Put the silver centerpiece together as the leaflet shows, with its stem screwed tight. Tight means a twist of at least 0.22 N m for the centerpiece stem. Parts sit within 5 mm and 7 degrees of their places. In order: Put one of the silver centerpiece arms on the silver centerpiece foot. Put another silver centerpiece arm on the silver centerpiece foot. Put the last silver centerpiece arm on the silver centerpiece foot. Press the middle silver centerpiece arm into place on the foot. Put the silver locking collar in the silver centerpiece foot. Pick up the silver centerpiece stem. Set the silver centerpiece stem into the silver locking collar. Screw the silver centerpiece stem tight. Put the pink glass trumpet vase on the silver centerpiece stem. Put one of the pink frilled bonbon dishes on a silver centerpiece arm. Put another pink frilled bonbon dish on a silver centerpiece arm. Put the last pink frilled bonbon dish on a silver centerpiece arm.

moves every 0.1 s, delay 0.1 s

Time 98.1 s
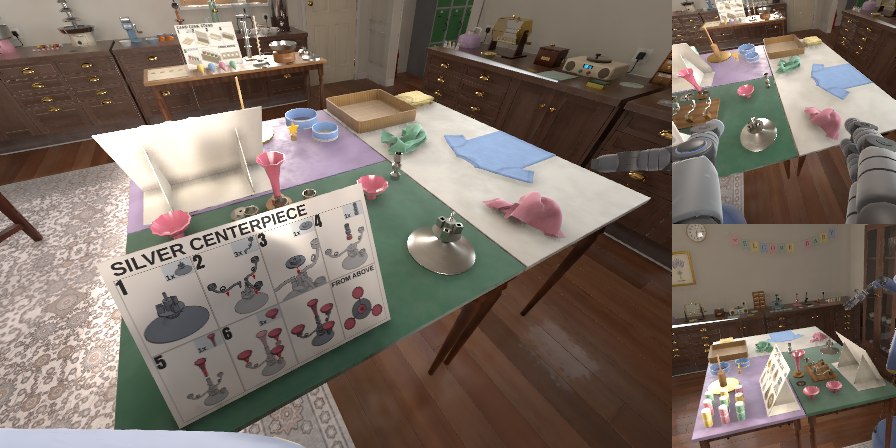C543 R614551337478559578597511520152t500408677i515590678m485590678e692545192 E526543

R498500499
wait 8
R499500500
R499499500
R498497500e500498496
R498493500e500494496
R498489499e499489495
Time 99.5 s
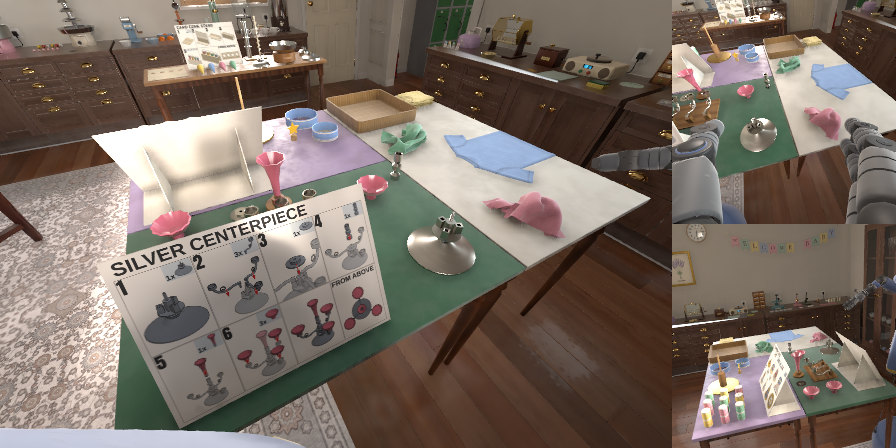C543 R614551337478559578597511520152t500408677i515590678m485590678e692544192 E526543

R498486499e499486495
R498483499e500484496
R498479500e500481496
R498477500e500480497
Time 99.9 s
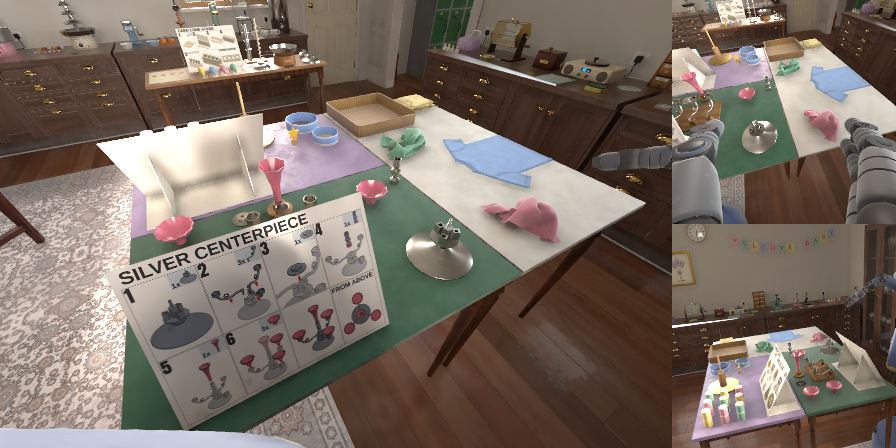C543 R614551337478559578597511520152t500408677i515590678m485590678e692543192 E526543

R499476499e500480498
R499477499e500479496
R498478500e500479495
R498479500e499479496
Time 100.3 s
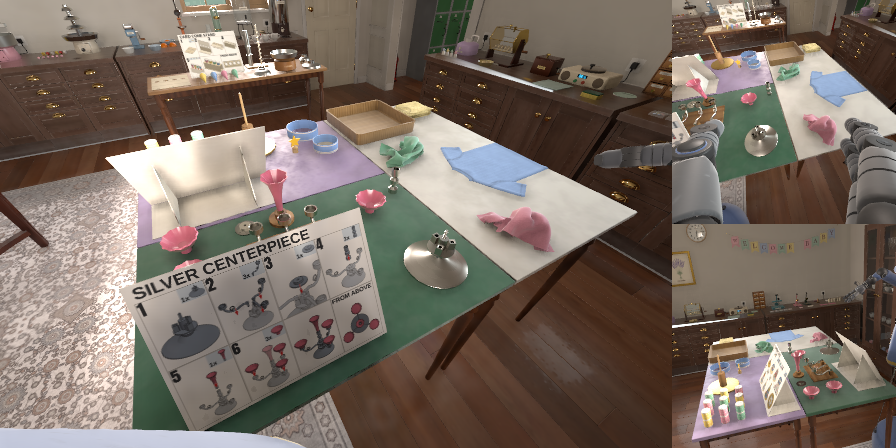C543 R614550337478559578597511520152t500408677i515590678m485590678e692543192 E526543

R498481499e500481495
R498480499e500481495
R498479499e500480495
R498479500e500480495
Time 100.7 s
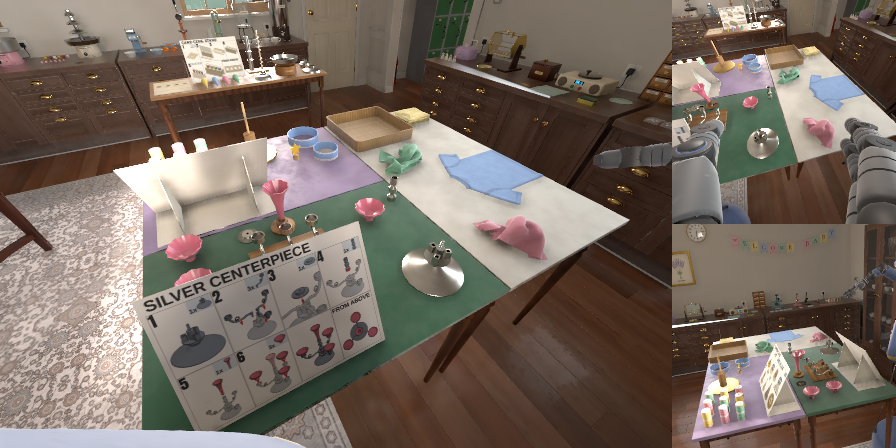C543 R614550337478559578597511520152t500408677i515590678m485590678e692543192 E526543

R499478500e499480496
R499482500e499483496
R498484499e500484495
R498481499e500481495
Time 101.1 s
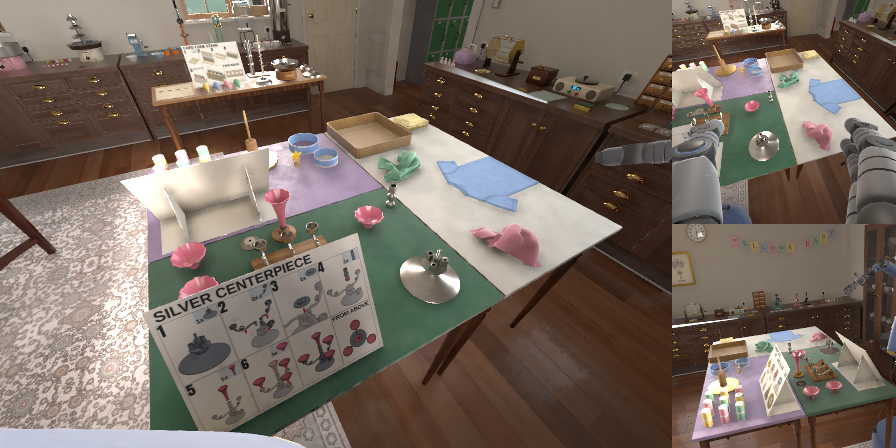C543 R614549337478559578597511520152t500408677i515590678m485590678e692543193 E526543

R498478499e499479495
R498479499e499481495
R498484500e500485495
R498483500e500483495
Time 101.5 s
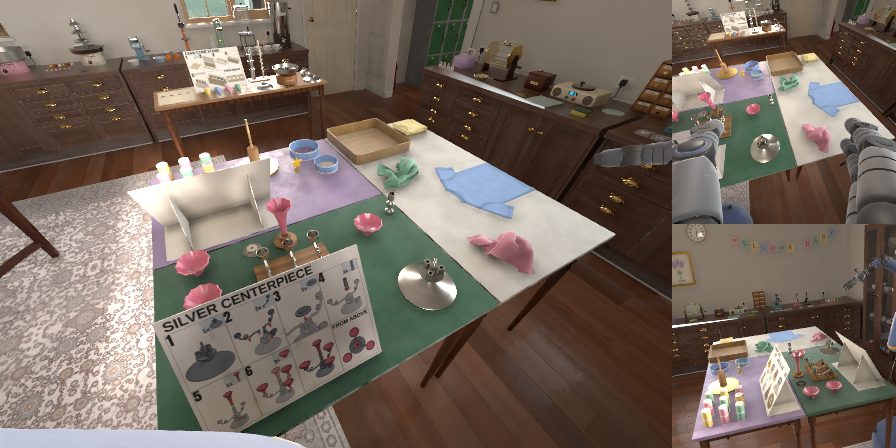C543 R614549337478559578597511520152t500408677i515590678m485590678e692543193 E526543

R498479500e500480495
R498477499e499479495
R498481499e499482495
R498483499e500484495
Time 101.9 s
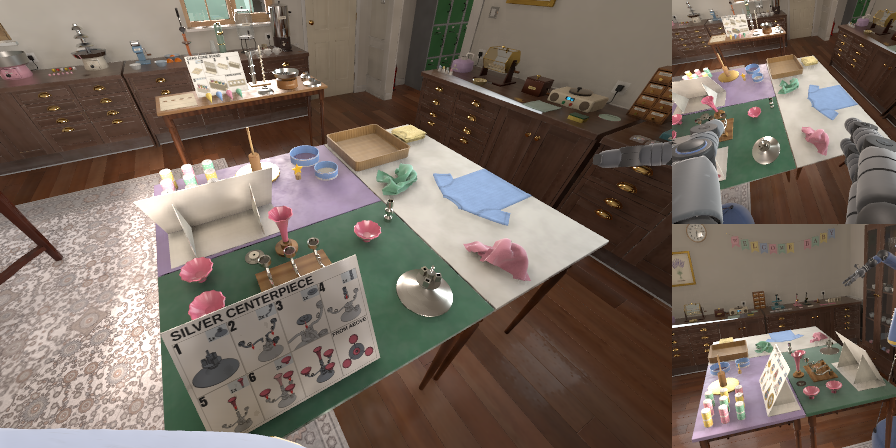C543 R614549337478559578597511520152t500408677i515590678m485590678e692543193 E526543

R498480500e500481495
R498478500e499478495
R498480499e499481494
R498483499e500485495
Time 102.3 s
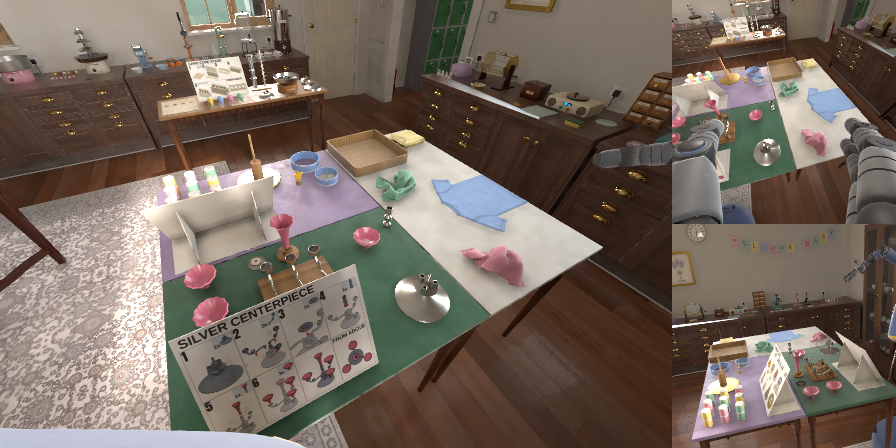C543 R614549337478559578597511520152t500408677i515590678m485590678e692543192 E526543

R498481499e500483495
R498479500e499479495
R498482500e499482495
R498483499e500485495
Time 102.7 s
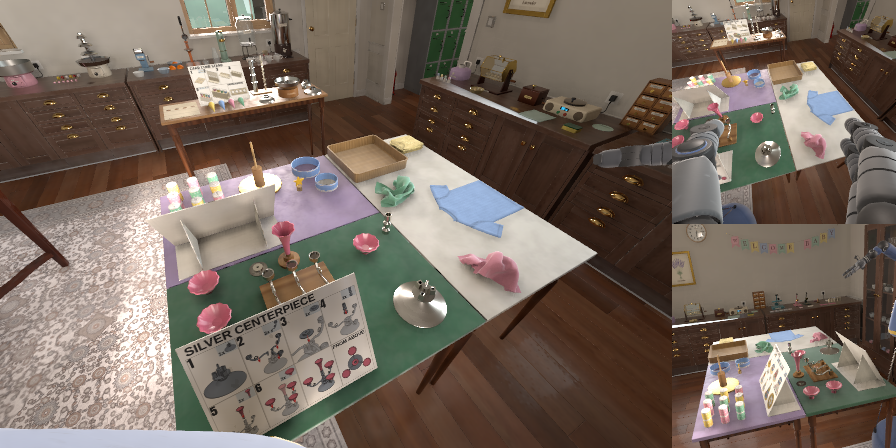C543 R614549337478559578597511520152t500408677i515590678m485590678e692543193 E526543

R498480499e500482494
R498478499e499479494
R498482499e499482494
R498484500e500483494
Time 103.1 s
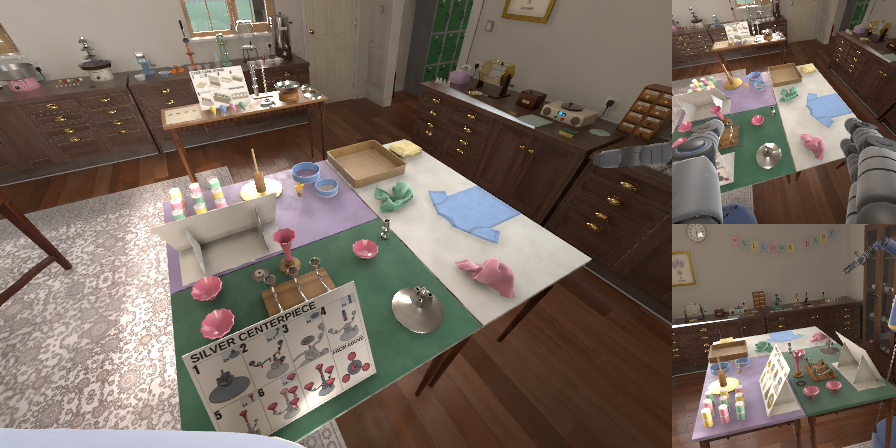C543 R614549337478559578597511520152t500408677i515590678m485590678e692543192 E526543

R498485500e499481492
R497488499e499486493
R497492499e499492494
R498495500
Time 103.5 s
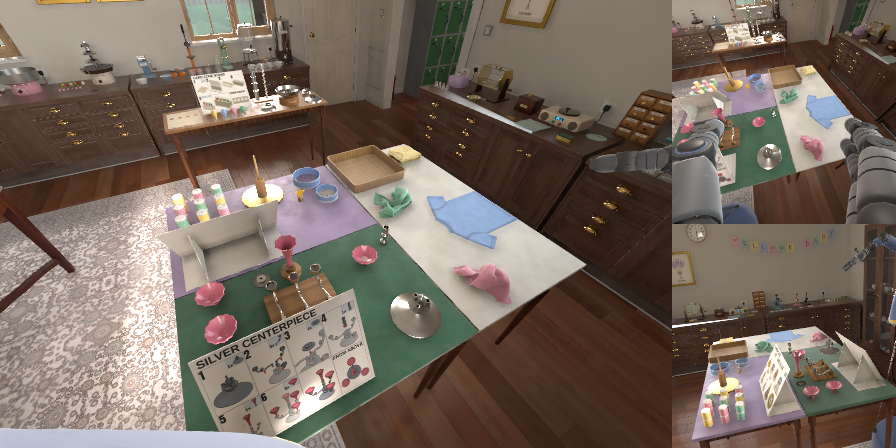C543 R614552337478559578597511520152t500408677i515590678m485590678e692544192 E526543

hold
hold
R498499499
hold
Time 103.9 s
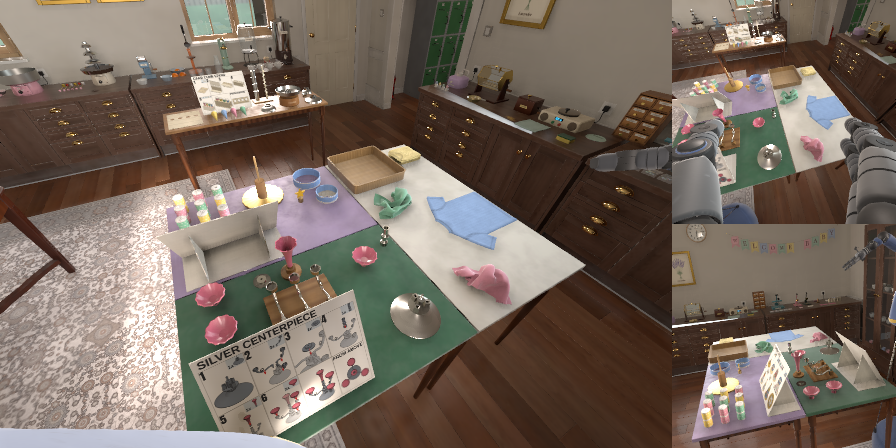C543 R614551337478559578597511520152t500408677i515590678m485590678e691544192 E526543

hold
B500500501
B498498507
B496494516
B495491526
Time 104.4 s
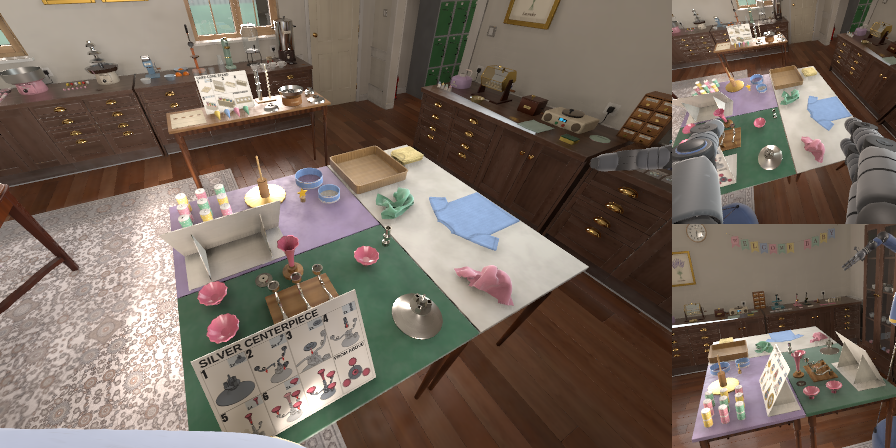C543 R614551337478559578597511520152t500408677i515590678m485590678e692544191 E526543

B493489535
B490486543
B489483551
B488480558
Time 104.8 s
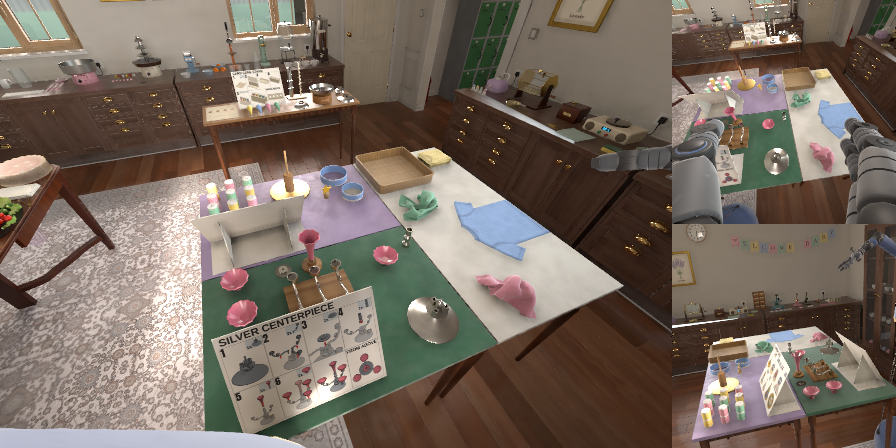C543 R614551337478559578597511520152t500408677i515590678m485590678e692544192 E526543

B486478565
B485477570
B485475574
B484474577
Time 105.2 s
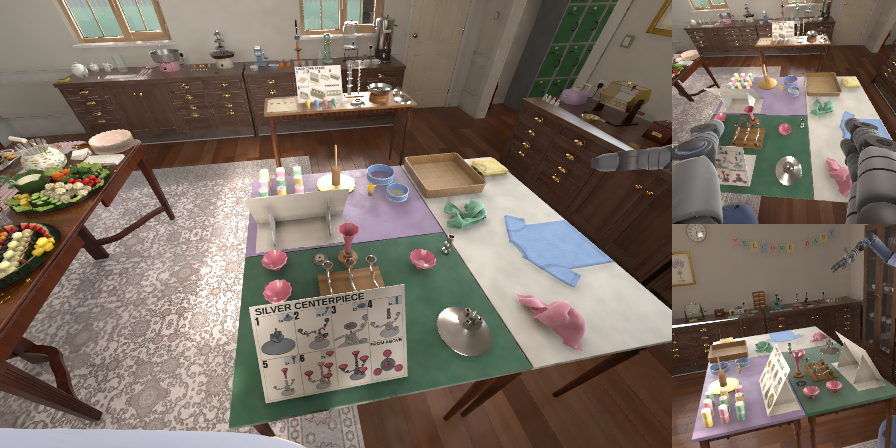C543 R614551337478559578597511520152t500408677i515590678m485590678e691544192 E526543

B484474579
B484474580
B483474580
B483475578
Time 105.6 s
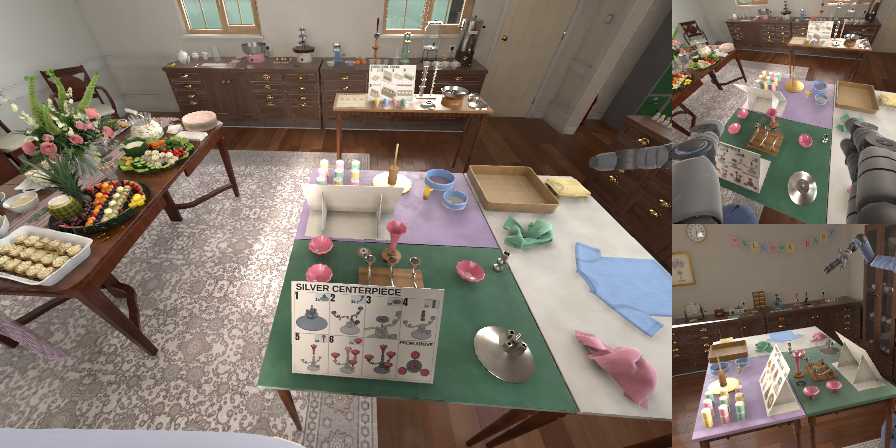C543 R612551337477559578597511520152t500408677i515590678m485590678e689543192 E526543

B484475575
B485476571
B487478567
B488480561
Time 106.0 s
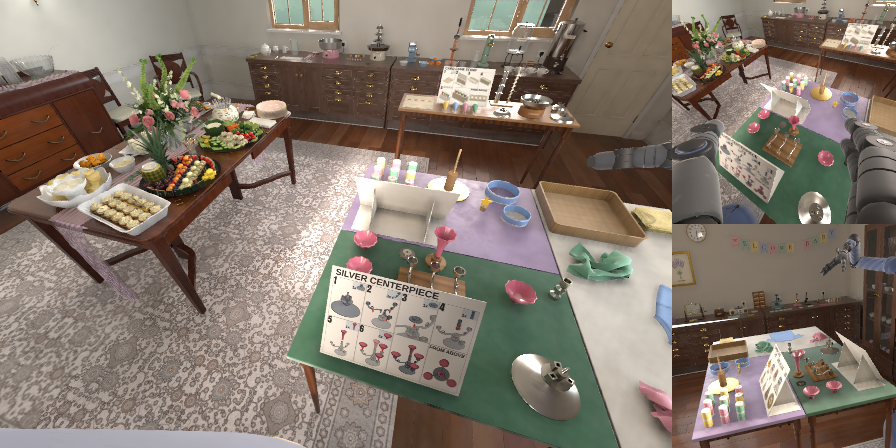C543 R611551336478558578597511520152t500408677i515590678m485590678e688543193 E526543

B489483553
B490485545
B492488536
B494491528
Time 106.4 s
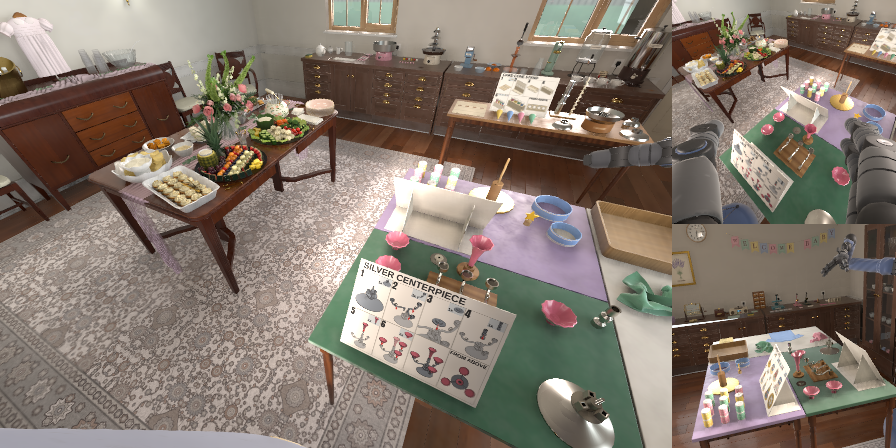C542 R610550339478558578597511520152t500408677i515590678m485590678e686542202 E526543

B496494519
B498497510
hold
hold
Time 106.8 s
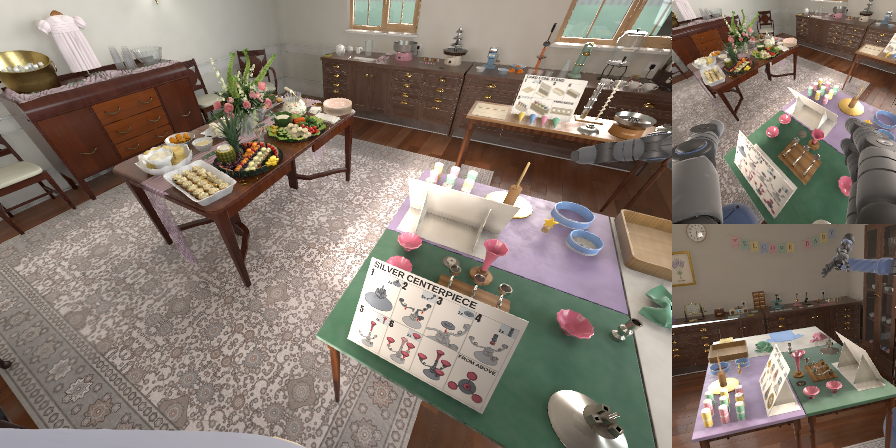C542 R608550340478559578597511520152t500408677i515590678m485590678e687541203 E526543

hold
hold
hold
hold
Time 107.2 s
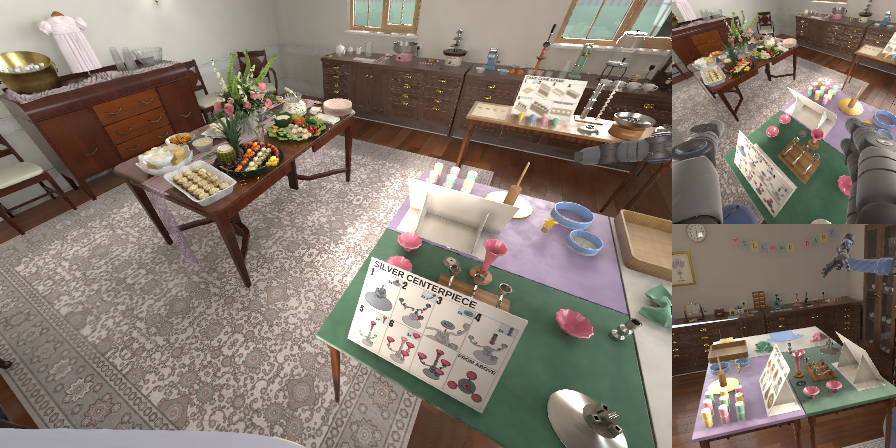C542 R608550340478558578597511520152t500408677i515590678m485590678e686541204 E526543

hold
hold
hold
R498499498 E496500
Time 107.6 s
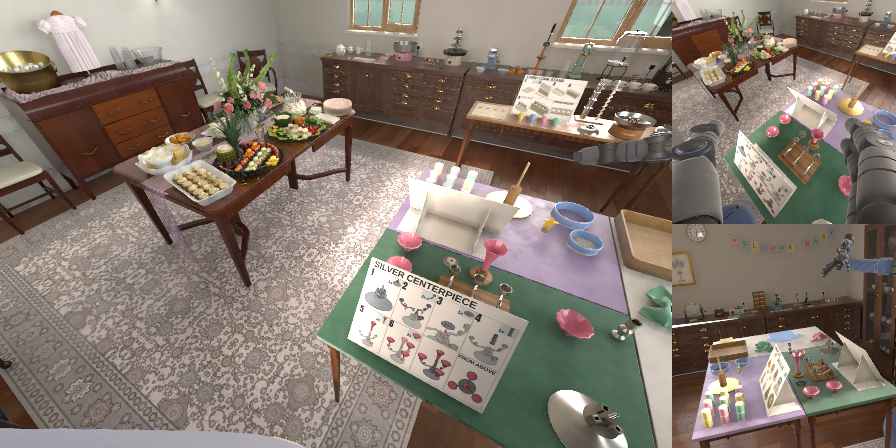C542 R608550340478558578597511520152t500408677i515590678m485590678e686541203 E526543

E478503
E447507
E413511
E386514
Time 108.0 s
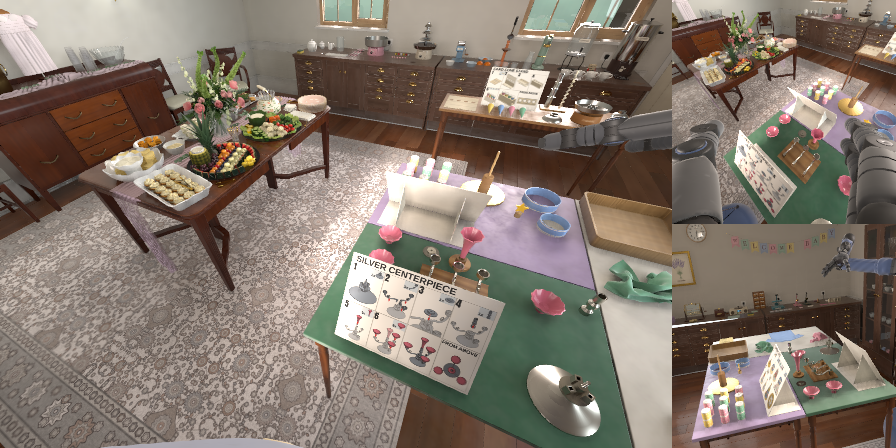C544 R586549358464558573592511537152t500408677i515590678m485590678e688541238 E515544

E372516
E374516
E392514
E423510
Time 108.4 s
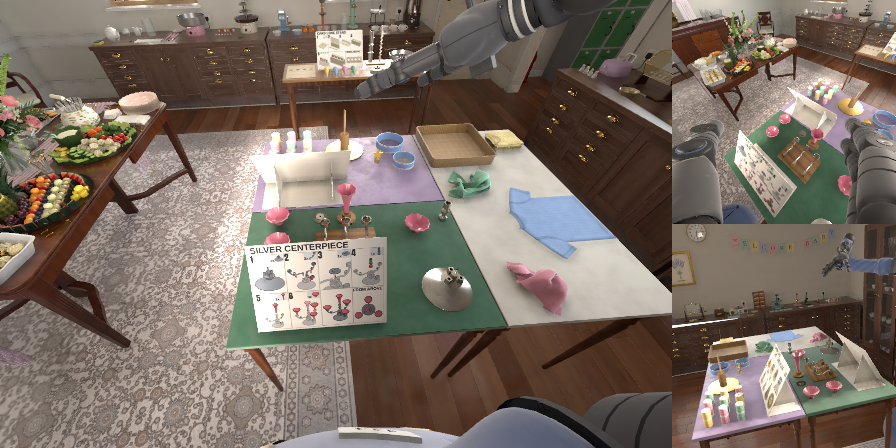C548 R508548385432558544560511579152t500408677i515590678m485590678e657539334 E485548

hold
hold
hold
hold
